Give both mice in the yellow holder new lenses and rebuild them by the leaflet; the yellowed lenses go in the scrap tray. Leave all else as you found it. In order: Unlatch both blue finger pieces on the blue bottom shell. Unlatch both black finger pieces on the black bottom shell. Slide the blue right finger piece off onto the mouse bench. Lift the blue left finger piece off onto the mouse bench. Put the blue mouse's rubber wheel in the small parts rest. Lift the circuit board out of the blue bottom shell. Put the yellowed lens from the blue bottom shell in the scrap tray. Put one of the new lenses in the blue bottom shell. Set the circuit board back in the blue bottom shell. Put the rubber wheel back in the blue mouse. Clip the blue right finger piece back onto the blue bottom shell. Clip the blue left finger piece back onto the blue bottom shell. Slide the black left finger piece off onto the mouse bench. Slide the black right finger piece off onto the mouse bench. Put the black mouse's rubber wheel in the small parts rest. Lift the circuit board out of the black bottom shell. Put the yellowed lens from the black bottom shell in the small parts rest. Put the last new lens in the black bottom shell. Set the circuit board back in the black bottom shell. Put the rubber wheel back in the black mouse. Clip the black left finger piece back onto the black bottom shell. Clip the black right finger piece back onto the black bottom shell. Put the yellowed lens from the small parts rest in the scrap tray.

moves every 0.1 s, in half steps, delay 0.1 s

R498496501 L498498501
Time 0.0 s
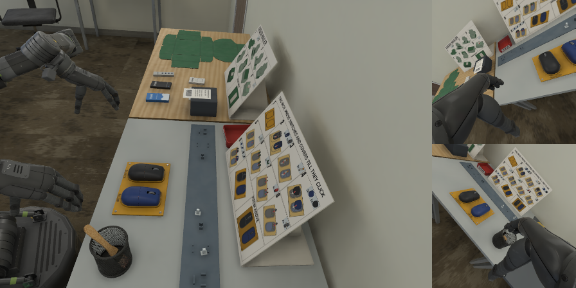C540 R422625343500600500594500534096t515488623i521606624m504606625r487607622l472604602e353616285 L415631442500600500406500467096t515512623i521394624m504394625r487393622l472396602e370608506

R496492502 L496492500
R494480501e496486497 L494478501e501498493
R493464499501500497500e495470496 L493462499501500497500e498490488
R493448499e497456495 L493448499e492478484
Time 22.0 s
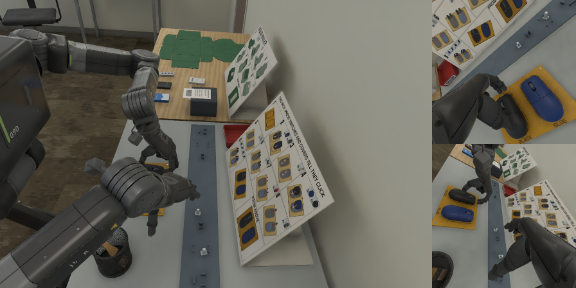C540 R484631347500600500545500589096t515488623i521606624m504606625r487607622l472604602e422599270 L466656404465594499406465499060t515491624i523416625m506415626r490460566l478461559e446611482

L498518514
hold
hold
hold
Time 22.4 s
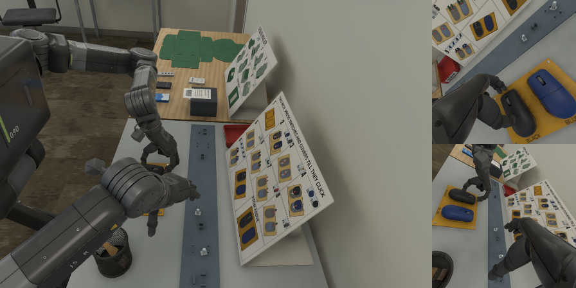C540 R484631347500600500545500589096t515488623i521606624m504606625r487607622l472604602e422599270 L466659409465594499406465499060t515491624i523416625m506415626r490460566l478461559e443612486

L498508501
L496518500501498502500
L493518499
L489508501
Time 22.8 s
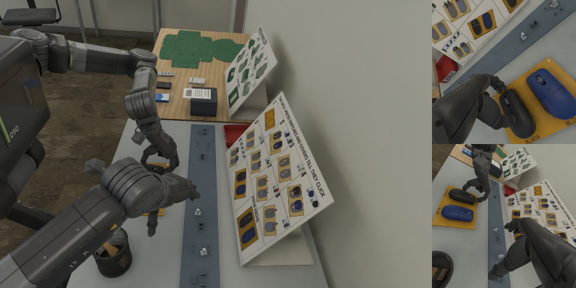C540 R484631347500600500545500589096t515488623i521606624m504606625r487607622l472604602e422599270 L465662408464593499407464498060t515491624i523416625m506415626r490460566l478461559e443614486

L489500501
L488498502
L489498501
L489500501
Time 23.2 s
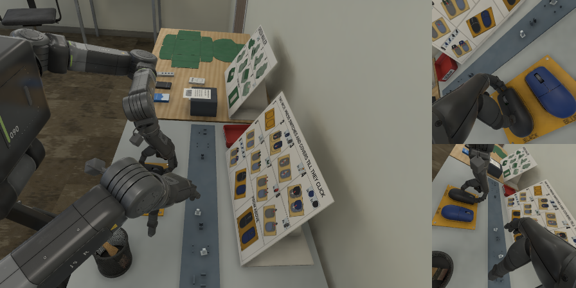C540 R484631347500600500545500589096t515488623i521606624m504606625r487607622l472604602e422599270 L464662408464593499407464497062t515491624i523414625m506414626r490460566l478461559e443614486

L488500502m500503499
L488500502i500503500
L488500502i500505500m500505499
hold
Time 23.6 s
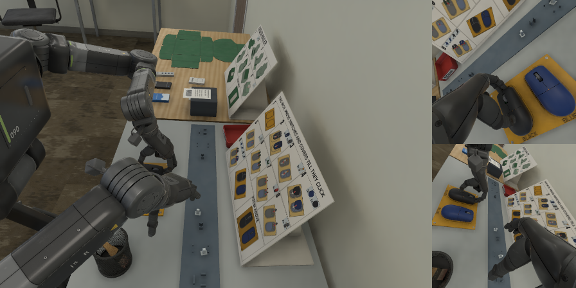C540 R484631347500600500545500589096t515488623i521606624m504606625r487607622l472604602e422599270 L463662408465594499406465497064t515491624i524412625m506412625r490460566l478461559e443614486

Li500507500m500507499
Li500508500m500508499
Li500508500
Li500509500m499509500
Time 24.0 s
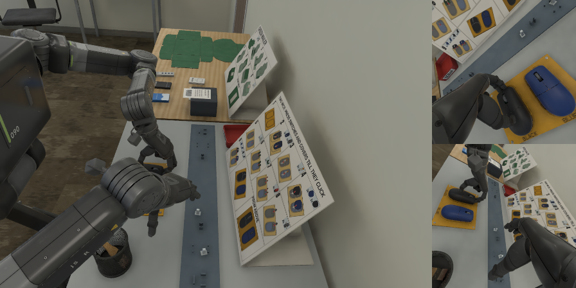C540 R484631347500600500545500589096t515488623i521606624m504606625r487607622l472604602e422599270 L463661408465594499406465497064t515491624i524413625m507412625r490460566l478461559e443614486

hold
Li500509500m499510500
Li499510500
L487502500m500510499
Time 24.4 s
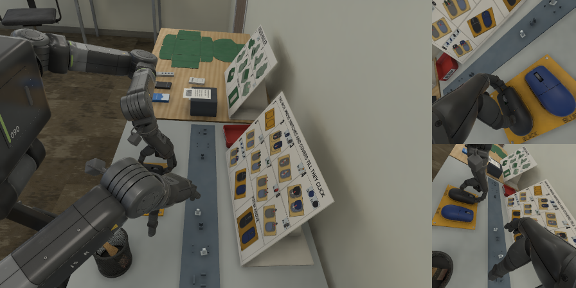C540 R484631347500600500545500589096t515488623i521606624m504606625r487607622l472604602e422599270 L463661408465594499406465497063t515491624i524413625m506414625r490460566l478461559e443614486

Li499510500
Li499510500
Lm499510499
hold
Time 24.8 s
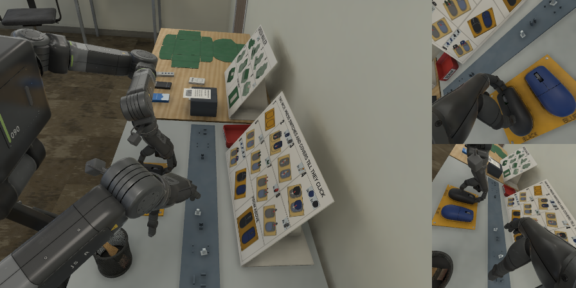C540 R484631347500600500545500589096t515488623i521606624m504606625r487607622l472604602e422599270 L463661408465594499406465497062t515491624i524414625m507414625r490460566l478461559e443614486

Li499511500m499511499
hold
hold
Li499511500m500511499
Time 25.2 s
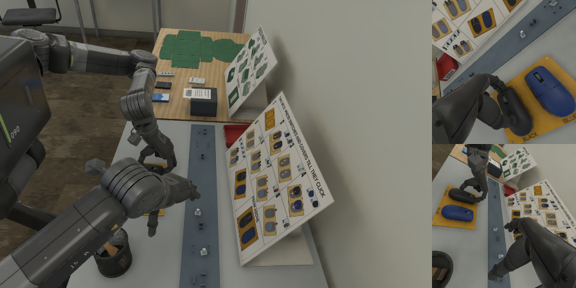C540 R484631347500600500545500589096t515488623i521606624m504606625r487607622l472604602e422599270 L463661408465594499406465497062t515491624i524415625m506414625r490460566l478461559e443614486

hold
L489502501i500512499m500512498
L494502501
L496502502
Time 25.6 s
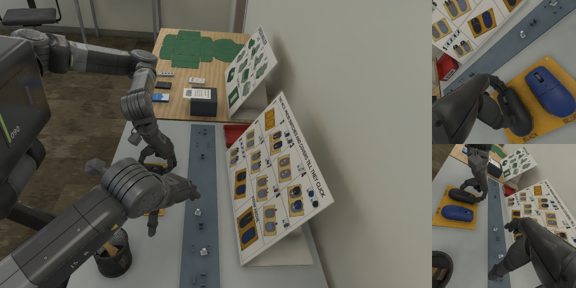C540 R484631347500600500545500589096t515488623i521606624m504606625r487607622l472604602e422599270 L464661408465594499406465497060t515491624i524417625m506417625r490460566l478461559e443614486

L498502501i499510500
L503500501t500499500i499508500
L507500501m499506499
Li499505500
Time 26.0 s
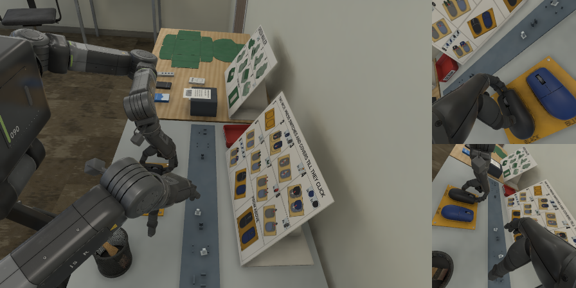C540 R484631347500600500545500589096t515488623i521606624m504606625r487607622l472604602e422599270 L465661408465593499407465497056t515492624i524421625m506421624r490460566l478461559e443614486

L501498502t500498500i499502500m500501500
Li499500500m500499501
Li500499500m500498501
L498498501t500498500i500498500m500497501
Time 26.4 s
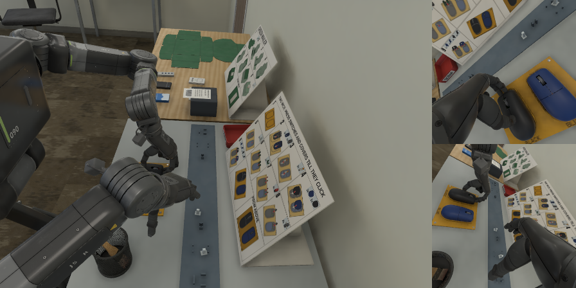C540 R484631347500600500545500589096t515488623i521606624m504606625r487607622l472604602e422599270 L466661408464593499407464498055t515491624i523422626m506421625r490460566l478461559e443614486

Lt500499500i501497500m501497500
Li501497500m501496500
Lt500501500i501496500m500497500
R498500505500498500500 Li500497500m500498500
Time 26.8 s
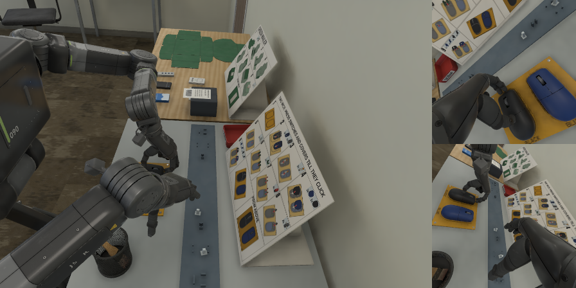C540 R484631347500600500545500589096t515488623i521606624m504606625r487607622l472604602e422599270 L465661408464593499407464498058t515490624i524418626m507417625r490460566l478461559e443614486

R501508515500490500500
R503524528500484500500
R502560526500486500500
R500590518500490500500
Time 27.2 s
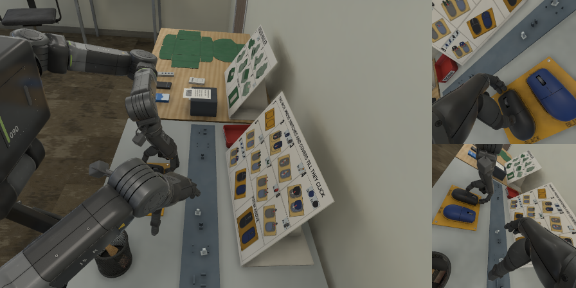C540 R484635350500600500539500592096t515488623i521606624m504606625r487607622l472604602e424600272 L466661408464593499407464498060t515491624i524416626m506416625r490460566l478461559e443614486

R499594507
R498572505499496498500
R497540504
hold
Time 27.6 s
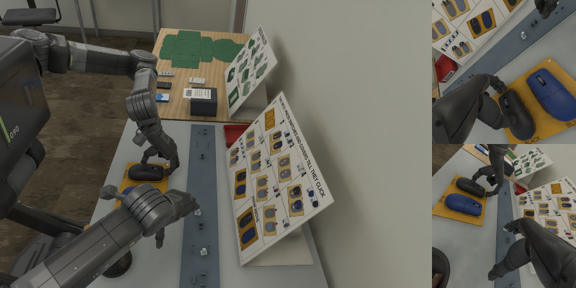C540 R484652352500600500535500594096t515488623i521606624m504606625r487607622l472604602e424608273 L466661408464593499407464498060t515491624i524416626m506416625r490460566l478461559e443614486

R499498503
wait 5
R499496503
hold
hold
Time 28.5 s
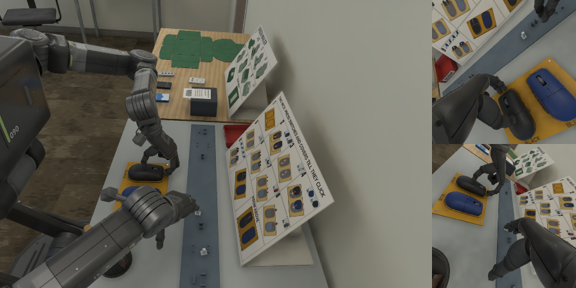C540 R485652352500600500535500594096t515488623i521606624m504606625r487607622l472604602e424608273 L466661408464593499407464498060t515491624i524416626m506416625r490460566l478461559e443614486

hold
Rm500499500
Ri498500500m500485500r500492501l500499501
Ri496500500m500453485r500462496l502480507
Ri495500500m501445465r502437471l505448498
Rm502460454r502448450l507438471
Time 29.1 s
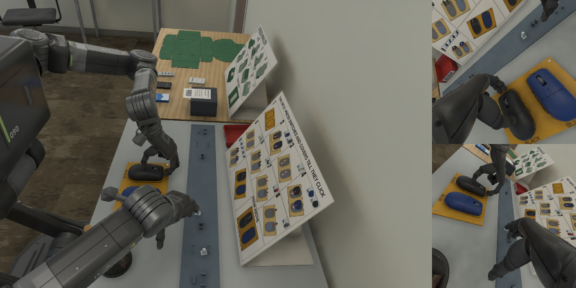C540 R485652352500600500535500594085t515488623i518605624m504571618r487579621l473591608e424608273 L466661408464593499407464498060t515491624i524416626m506416625r490460566l478461559e443614486

Ri498500500m502484465r502475452l505460452
Rr501496474l502488464
Rl500501484
hold
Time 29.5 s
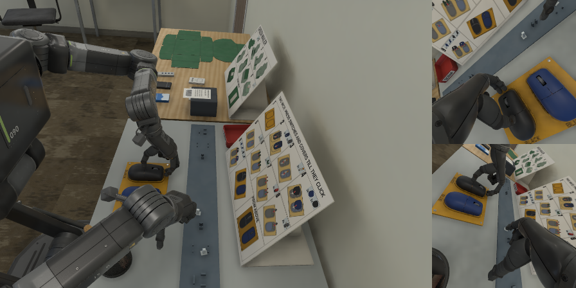C540 R485652352500600500535500594072t515488623i515605624m506544575r490540568l479538563e424608273 L466661408464593499407464498060t515491624i524416626m506416625r490460566l478461559e443614486

R496500505501504502500t500505501i500495501r500500499l500500497
R490500512501510502500t500511502i500489502e499494498
R483502520501520502500t500512501i500488501
R477502530499530503500t500511499i500487495
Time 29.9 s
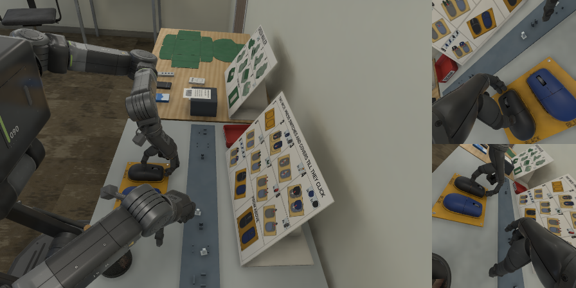C540 R484652353499600500539500592060t515496625i515597625m506544574r490540566l478539560e424608273 L466661408464593499407464498060t515491624i524416626m506416625r490460566l478461559e443614486

R471506535500536504500t500510494i500489490
R472506537500538504500t500511487i501488483
R472506537503538505500t501511484i501490487
R471506540503538505500t501509488i501490493
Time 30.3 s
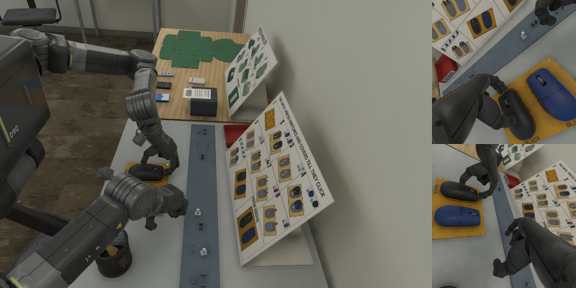C540 R478654360496600501563502578033t516513613i516578609m506544574r490540566l478539560e425608274 L466661408464593499407464498060t515491624i524416626m506416625r490460566l478461559e443614486

R470506538502538504500t501511494i501490499
R470506538500538504500t500510498i500495500
R470504538500540504500t501510499i501495500
R472504537500540504500t499499499i500498499r500501499
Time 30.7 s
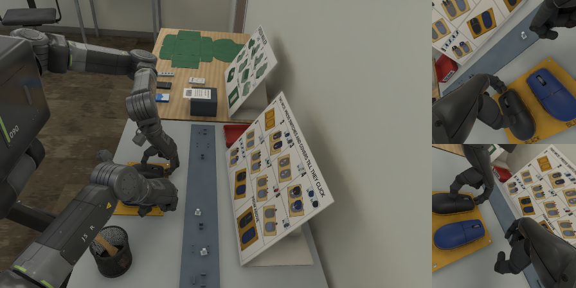C540 R472655368493600503581503559016t517525607i517569608m506544574r490540566l478539560e428612278 L466661408464593499407464498060t515491624i524416626m506416625r490460566l478461559e443614486

R472506537500538504500t500503498i501491496m500500497r500501498l501501498e529518534
R472506537501538506500t500498500i500498500m500499500r500501500l501500500
R472506537500538504500t501502500m500500501r500500501
R472506537502538504500i500500501m500500501r500500501l500500501
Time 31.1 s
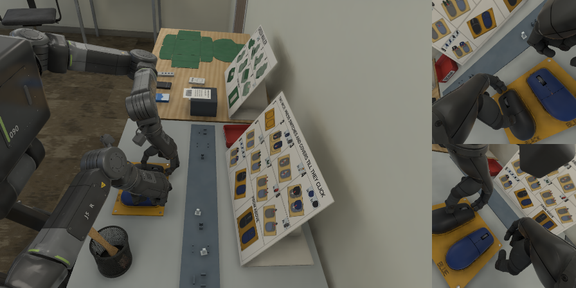C540 R468657374491599506592506539013t517525606i518564607m506543573r490541565l479539559e432615283 L466661408464593499407464498060t515491624i524416626m506416625r490460566l478461559e443614486

R470506538502538504500t501509498i502492497m500500498r500500498l500501498
R469504536500538504500t500501500i500499500m499500500r500499500l500501500
R474508532500534504500t500500501i499503501m500500501r500500501
R479512525499528503500r500500501l500499501
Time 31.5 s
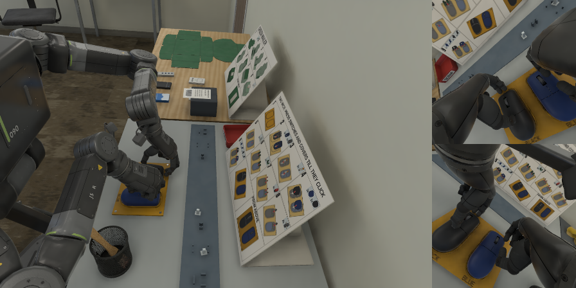C540 R462658382491599510599508511009t517529606i518563607m506543574r490540566l479540559e439623296 L466661408464593499407464498060t515491624i524416626m506416625r490460566l478461559e443614486

R486512516501518502500
hold
hold
hold
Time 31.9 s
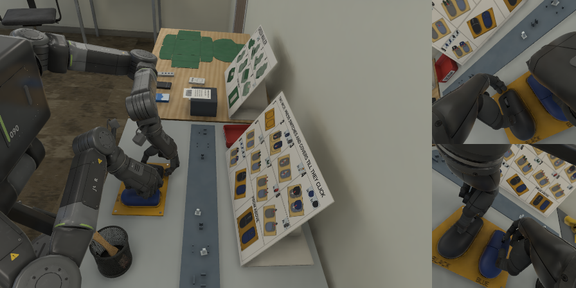C540 R460660384491599511600509503011t517528607i517565607m506543574r490540566l479539560e440625300 L466661408464593499407464498060t515491624i524416626m506416625r490460566l478461559e443614486

hold
hold
R499500498
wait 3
R498506501498500501500
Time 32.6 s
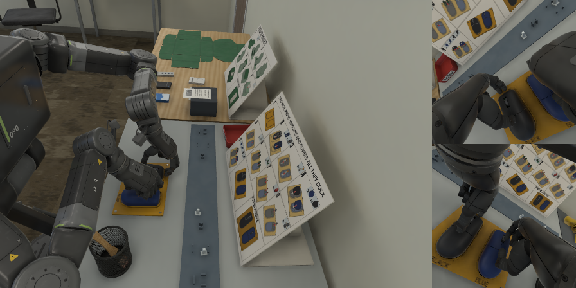C540 R460660384490599511600509503011t517528607i517565607m506543574r490540566l479539560e440625300 L466661408464593499407464498060t515491624i524416626m506416625r490460566l478461559e443614486

R498512501
R497516499e499502498
R497514499
R497508499
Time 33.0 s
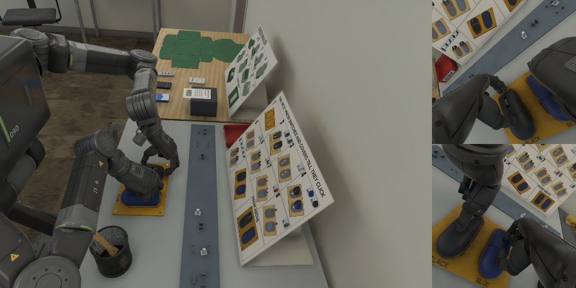C540 R460663384490599510599510503011t517528606i518565607m506543574r490540566l479539560e440626300 L466662409464593499407464498060t515491624i524416626m506416625r490460566l478461559e443614486

hold
hold
Ri500501501
Rt500503500i500498501
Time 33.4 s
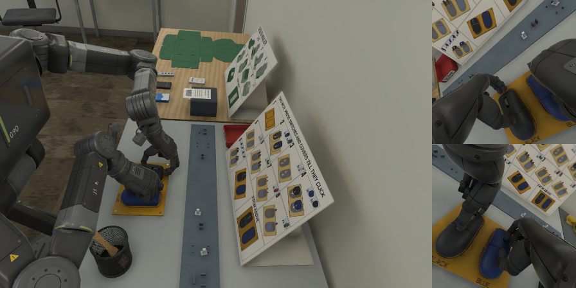C540 R460663384490599510600509503011t517528606i518565607m506543574r490540566l479539560e440626300 L466661409464593499407464498060t515491624i524416626m506416625r490460566l478461559e443614486

Rt500505500i500496501
Ri500496500
Rt500499500i500496500
Rt500500499i500498499
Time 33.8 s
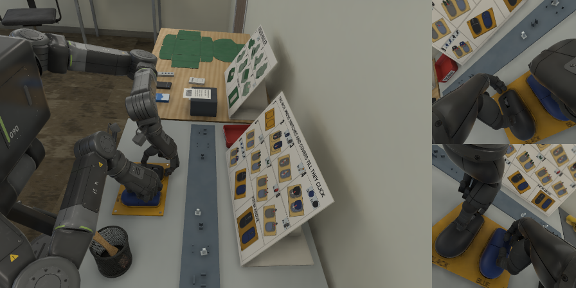C540 R460663384490599510600509503007t517531606i518562608m506543574r490540566l479539560e440626300 L466661408464593499407464498060t515491624i524416626m506416625r490460566l478461559e443614486

Rt501503499i501496498m500500497r500500498l500501498
Rt501505498i501496498r500500497l501500497
Rm500500497r500500497l501501497
Rt500505499i501494498m500500497r500500497l501501497
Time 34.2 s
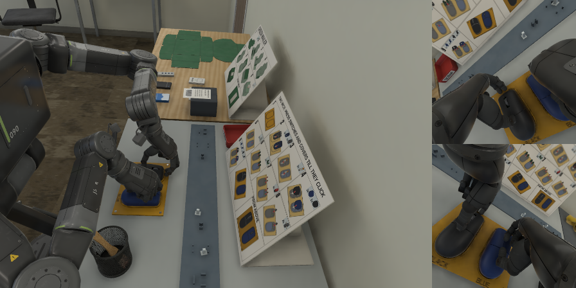C540 R460663384490599510599510503007t518531606i518562608m507543571r490540563l479539557e440626300 L466661408464593499407464498060t515491624i524416626m506416625r490460566l478461559e443614486

Rm500500497r500500497
hold
Rt500505498m500500497r500500497l500500498
L500496500
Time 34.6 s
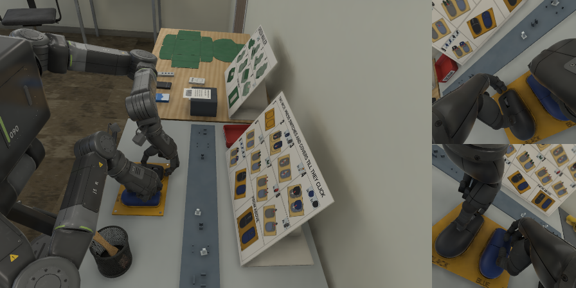C540 R460663384490599510599510503007t518531606i518562608m507544568r490540560l479540554e440626300 L466661408464593499407464498060t515491624i524416626m506416625r490460566l478461559e443614486

Rm500500497r500501497l500500498 L500492500
L498488501
Rm500500497l500501498 L497484499
Rm500501498r499501499 L501484502499504498500
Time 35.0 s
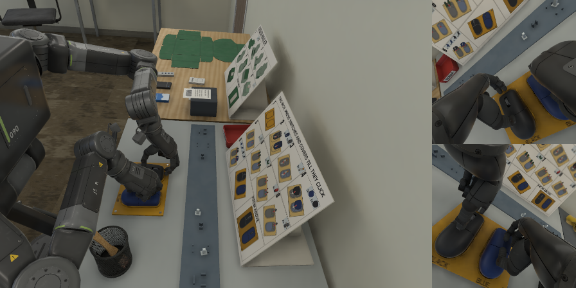C540 R460663384490599510599510503007t518531606i518562608m507544565r490541557l479540552e440626300 L465660409464593499407464498060t515491624i524416626m506416625r490460566l478461559e443613486

L505488504498512496500
L508492511497522495500e491486523
Rm500501499r500501499l500501500 L513492516494530492500
L515490519493536490500
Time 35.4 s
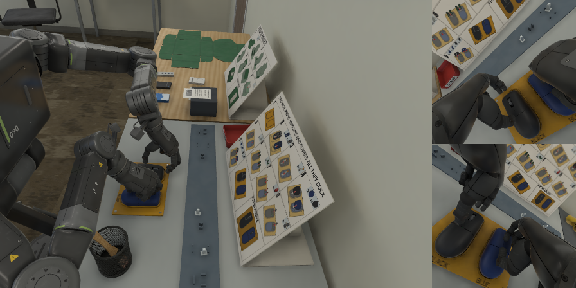C540 R460663384490599510599510503007t518531606i518562608m507545563r490542557l478541551e440626300 L468658410467594502406467511060t515491624i524416626m506416625r490460566l478461559e442611489

L516490521492538489500
L516490521492538489500
L518490522493538490500
L517490520493538490500
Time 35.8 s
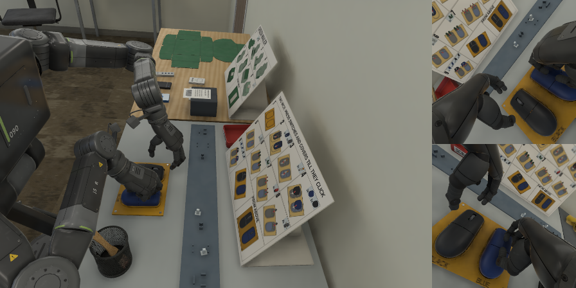C540 R460663384490599510599510503007t518531606i518562608m507545562r490542556l478542551e439626300 L471657414474597504409474534060t515491624i524416626m506416625r490460566l478461559e438610495

L517490520492538489500
R497498499 L516492521492538489500
R497494499 L518492522493540488500
R498484501 L518490522494540489500
